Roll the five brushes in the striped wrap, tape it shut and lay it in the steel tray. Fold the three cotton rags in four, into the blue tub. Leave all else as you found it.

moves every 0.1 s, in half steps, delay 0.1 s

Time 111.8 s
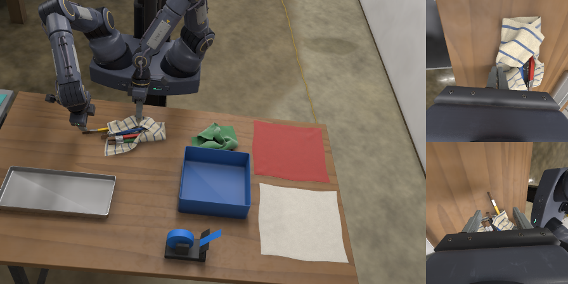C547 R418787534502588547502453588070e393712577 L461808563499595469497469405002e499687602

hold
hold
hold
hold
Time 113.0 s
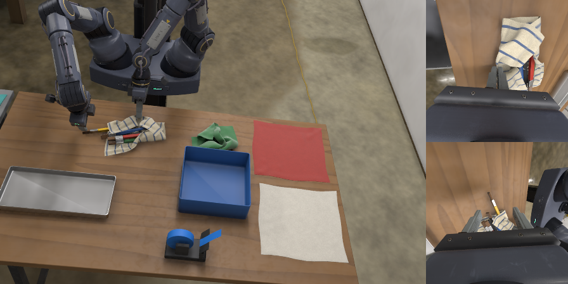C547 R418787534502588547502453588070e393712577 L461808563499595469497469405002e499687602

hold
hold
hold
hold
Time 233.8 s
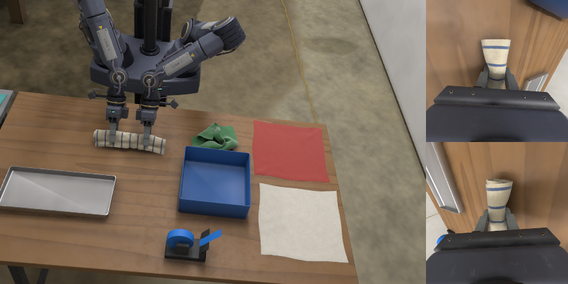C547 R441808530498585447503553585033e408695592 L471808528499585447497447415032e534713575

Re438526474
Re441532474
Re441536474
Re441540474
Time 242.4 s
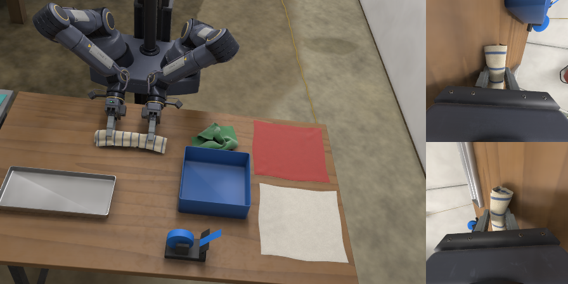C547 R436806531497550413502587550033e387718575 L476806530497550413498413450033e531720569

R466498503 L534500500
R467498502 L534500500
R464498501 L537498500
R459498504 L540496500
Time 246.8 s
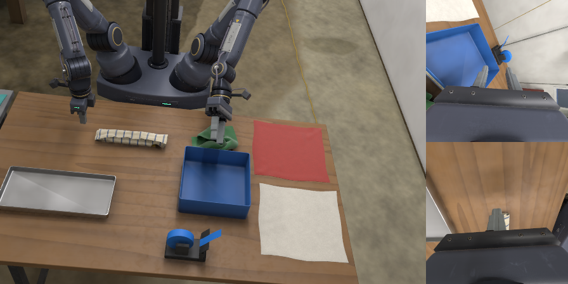C547 R415794536500600497503503600000e385690596 L530763497497550413451424458040e554684606

hold
hold
hold
hold
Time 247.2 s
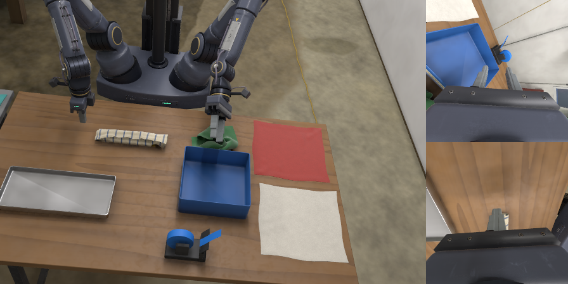C547 R414794537500600497503503600000e385690595 L529763498497550413451424458040e554684606

hold
hold
L500500497
L501500486500502500500
L504500471503506500500
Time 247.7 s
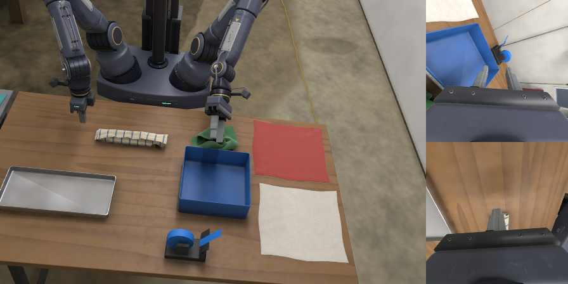C547 R414794537500600497503503600000e385690595 L529763497496550413451424458040e554685604

L505500456503508500500
L505500444503510500500
L508504435502510499500
L510504426502514499500
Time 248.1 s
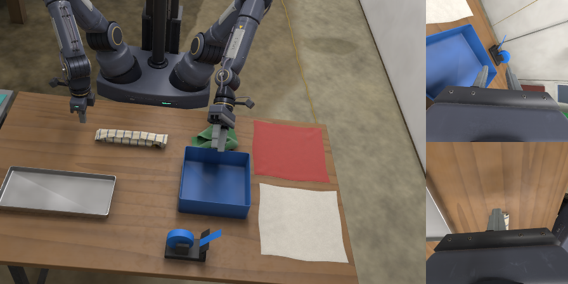C547 R414794537500600497503503600000e385690596 L530764484491552415448425460040e555688595

L515508419500516497500
L515510413499518496500
L517512412499518496500
L519514411498520494500e506546427
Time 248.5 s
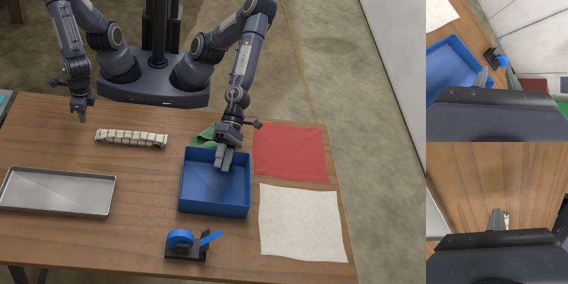C547 R414794537500600497503503600000e385690596 L534766465481553417441426467040e557695581

L520518415494522492500e504552428
L519520423492522491500
L516520429492522491500
L511520438491522489500e498556442
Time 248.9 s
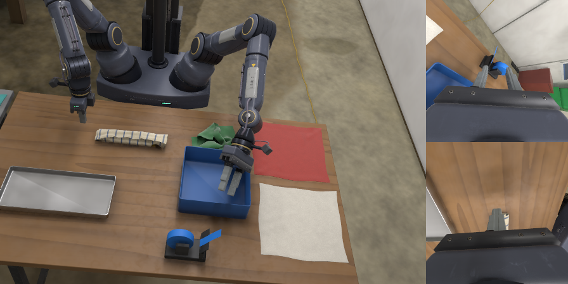C547 R414794537500600497503503600000e385690596 L537771448470551419432429481040e557707566

L508520448491520489500e493552448
L504518455491520489500e492550454
L501516465491518489500e494546463
L501514473492514491500e494538471
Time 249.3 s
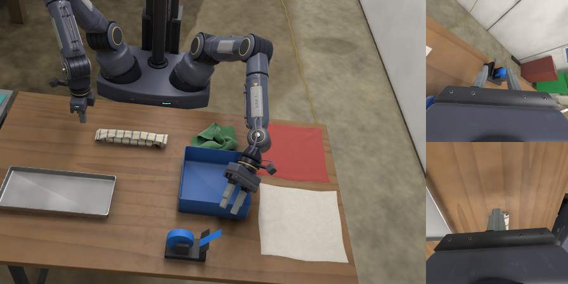C547 R414794537500600497503503600000e385690596 L539776437462549421424435496040e556717556

L500510482495510494500
L499504490496508495500
L500502497
L500500500
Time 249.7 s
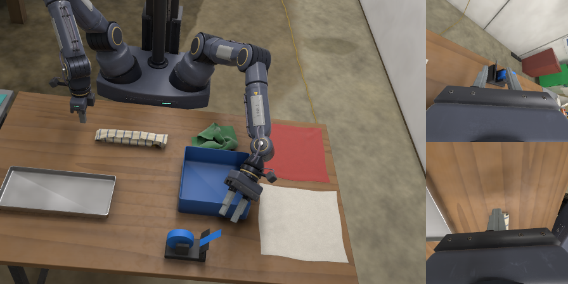C547 R414794537500600497503503600000e385690596 L539778434459548422422438502040e555721553

L498498501
hold
hold
L492506488500500500497
L485514473500500500496
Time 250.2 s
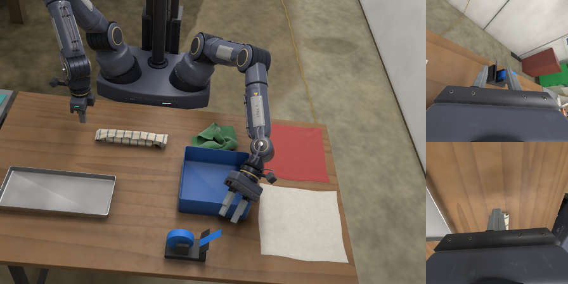C547 R414794537500600497503503600000e385690596 L538778433459548422422438502040e554723552

L479522466
L481522466
L484516472500500500497
L489510481
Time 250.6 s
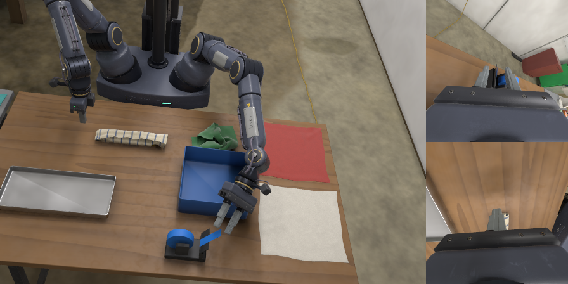C547 R414794537500600497503503600000e385690596 L534783425459549423422437502033e549731546

L492506488497500500497
L494504492
L497500497500500500497
hold
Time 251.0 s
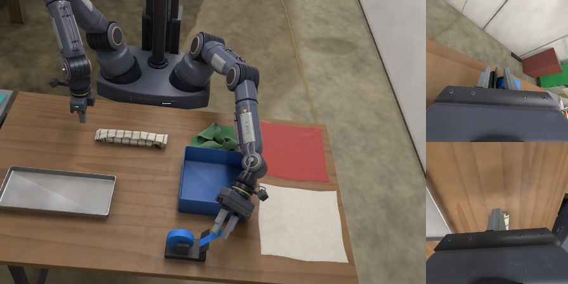C547 R414794537500600497503503600000e385690596 L533784423459548423422438503027e547734544

L500498503500500500497
hold
L500498503500500500493
hold
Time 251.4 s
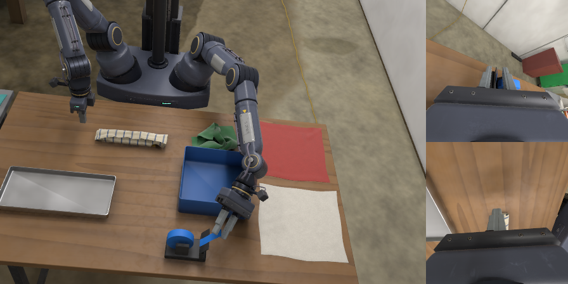C547 R414794537500600497503503600000e385690596 L533784423459548423422438502017e547734544

L498498501500500500493
hold
L500498503500500500497
hold
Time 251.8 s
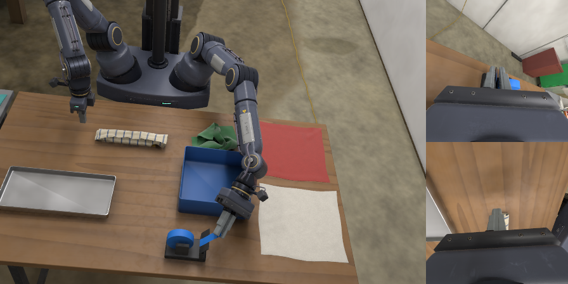C547 R414794537500600497503503600000e385690596 L533784423459548423422437502004e547735544

L500498503500500500497
hold
hold
L503494503
L506488500
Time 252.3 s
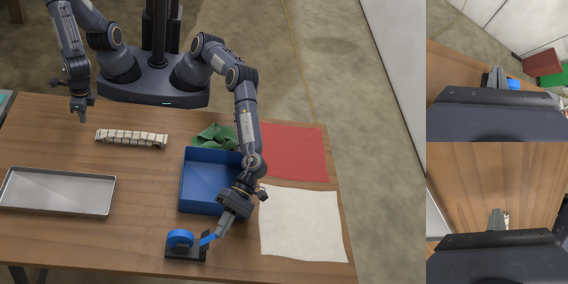C547 R414794537500600497503503600000e385690596 L533784423459549423422437502002e547734544

L511482501
L515474503497498500500
L520466502
L523462502
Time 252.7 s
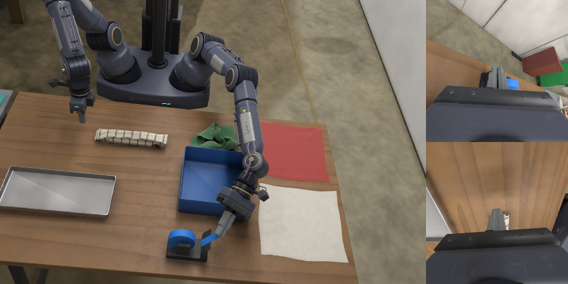C547 R414794537500600497503503600000e385690596 L534783423458549424422438502002e547734544

L520462499
L517466499
hold
hold
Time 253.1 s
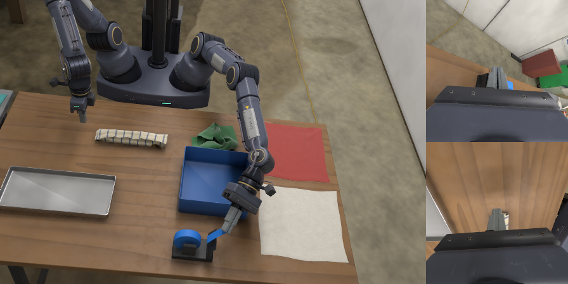C547 R414794537500600497503503600000e385690596 L537778423459548422422438502002e548733544

hold
L500498503
hold
L498490504
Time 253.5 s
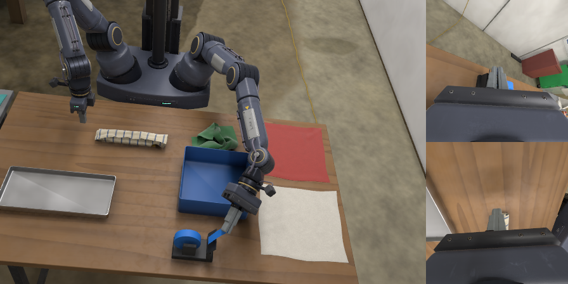C547 R414794537500600497503503600000e385690596 L537778423459548422422438502002e548733544

L494478502
L488464502
L484456503
L478454508503506500500
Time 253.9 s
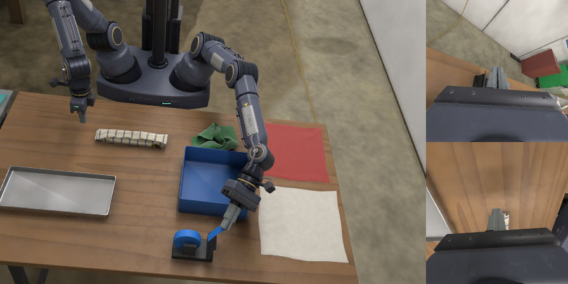C547 R414794537500600497503503600000e385690596 L535772423459548422422438502002e546730545

L469460519506518500500
L462468532507524502500
L454470545508526503500
L446468557508528503500
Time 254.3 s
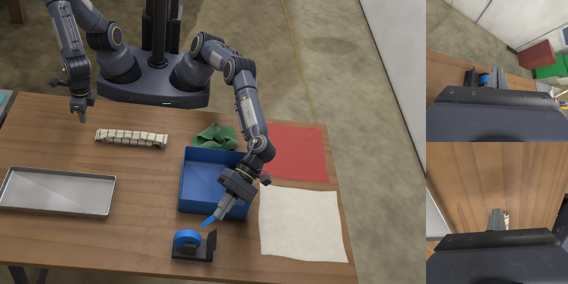C547 R414794537500600497503503600000e385690596 L527764429447551432424436511002e544727546

L441472566510528502500
L442478571510530502500
L445484568508528503500e504472517
L447492564508526503500e505478515
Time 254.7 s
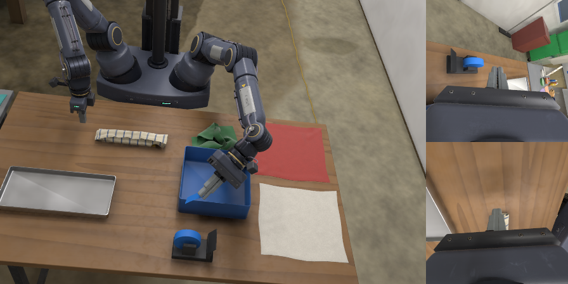C547 R414794537500600497503503600000e385690596 L514759443434554448429434522002e544718551

R501498502499500498500 L450498561507526502500e502484512
R504498502 L450500558507526502500e498486510
R507498505500500497500 L451502560508524501500e497486508
R510498505499500496500 L451504563508524501500
